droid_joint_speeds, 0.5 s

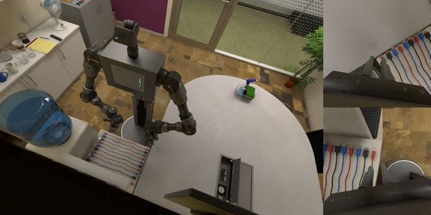R joints 16 19 -83 98 21 -103 127, 299 -147 820, 17 -38 -91, -93 -36 -2, 21. L joints 17 39 -84 113 1 -90 129, 297 245 841, 32 27 -91, 73 -68 5, 21. Torso joints 942. Base. Camera 702 331 2128, -52 -8 -85, -33 94 11

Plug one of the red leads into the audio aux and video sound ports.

[0.01, -0.16, 0.24, -0.39, 0.14, -0.14, 0.09, 0.81, -0.11, -0.34, 0.27, -0.34, 0.24, -0.33, 0.11, 0.81, 0.000, 0.000, 0.000, 0.000]
